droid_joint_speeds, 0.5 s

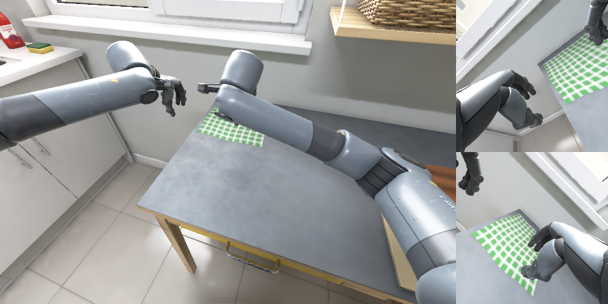R joints 64 34 -51 104 32 -97 72, 636 -32 882, 10 -2 -99, 99 -14 10, 43, tips 17 17 123, 26 77 124, 6 77 124, -13 40 67. L joints 75 69 -68 104 65 -54 44, 684 173 883, 11 -3 -99, -96 27 -11, 44, tips 16 -17 123, 26 -77 125, 6 -77 124, -13 -40 67. Torso joints 462. Base. Head 0 45. Camera 133 -1 1219, 71 0 -71, 0 -100 0

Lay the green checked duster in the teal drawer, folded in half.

[0.00, -0.01, 0.00, -0.01, 0.00, 0.00, 0.00, 0.55, 0.000, 0.000, 0.000, 0.000, 0.000, 0.000, 0.000, 0.000, 0.000, 0.000, 0.000, 0.000, -0.01, 0.01, 0.00, 0.00, 0.01, 0.01, -0.01, 0.55, 0.000, 0.000, 0.000, 0.000, 0.000, 0.000, 0.000, 0.000, 0.000, 0.000, 0.000, 0.000, 0.000, 0.000, 0.000, -0.241, 0.00, 0.00]
